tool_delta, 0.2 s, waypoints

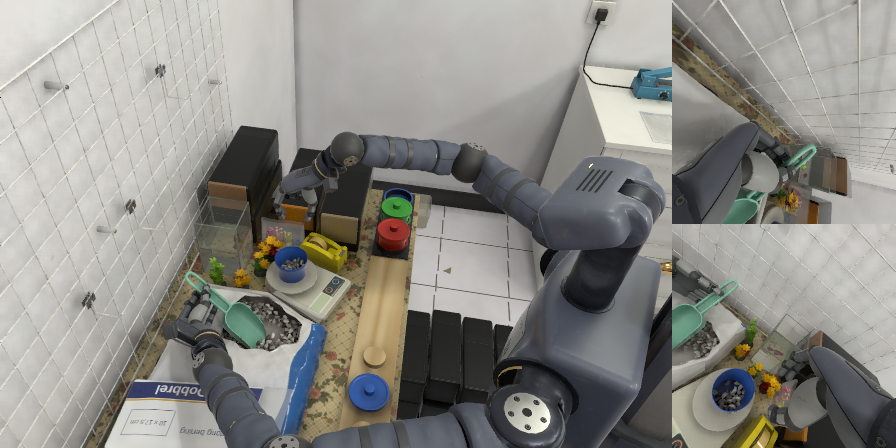R -73 855 971, -5 100 -2, -99 -5 15, 44, tips 15 17 124, 24 76 125, 6 77 125, -9 40 66, -21 39 60. L -261 909 774, 16 -10 98, 77 -61 -18, 0, tips 18 -39 124, 20 -53 125, 5 -50 125, -11 -48 118, -28 -48 109. Base. Camera 1044, 2 67 74, 100 -3 0

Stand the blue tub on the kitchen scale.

R500500500500500500501t500499500i500499500m500500500r500501500l500500499 L490506485510507498500t497472487i499518492m500508496r500502499 B500500500
